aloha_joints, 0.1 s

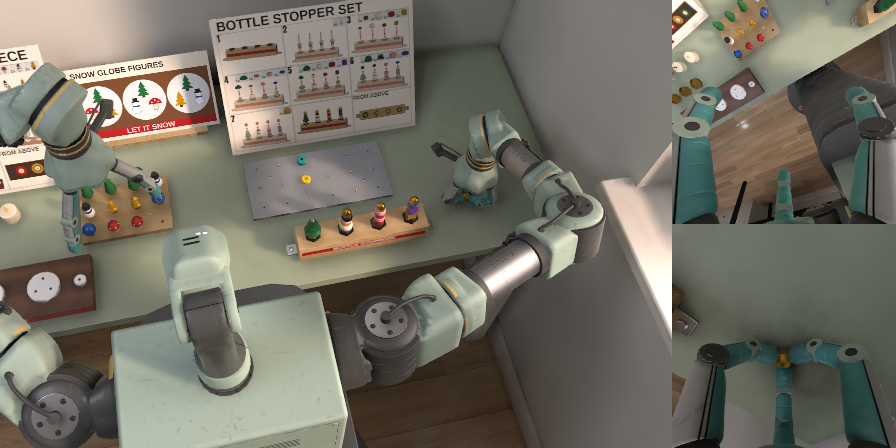R joints 78 73 -99 85 -115 82 -117, 434 -534 5, 0 0 -100, 27 -96 0, 13, tips 0 -16 132, 13 7 132, -12 7 132. L joints 119 38 -78 117 -103 131 -51, 351 152 375, 0 0 -100, 0 -100 0, 142, tips 0 82 147, 71 -41 147, -71 -41 147. Torso joints 352. Base. Camera -248 -54 1315, 45 -13 -88, -22 -98 3
[2.076, 0.659, -1.365, 2.049, -1.793, 2.284, -0.892, 1.00, 0.000, 0.082, 0.147, 0.071, -0.041, 0.147, -0.071, -0.041, 0.147, 1.358, 1.281, -1.726, 1.479, -2.006, 1.423, -2.043, 0.09, 0.000, -0.016, 0.132, 0.013, 0.007, 0.132, -0.012, 0.007, 0.132, 0.352, 0.000, 0.000, 0.000]

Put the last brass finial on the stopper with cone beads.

[2.077, 0.660, -1.365, 2.050, -1.793, 2.284, -0.892, 1.00, 0.000, 0.082, 0.147, 0.071, -0.041, 0.147, -0.071, -0.041, 0.147, 1.452, 1.314, -1.715, 1.543, -2.050, 1.553, -2.065, 0.00, 0.000, -0.012, 0.130, 0.007, 0.004, 0.128, -0.007, 0.004, 0.128, 0.352, 0.000, 0.000, 0.000]
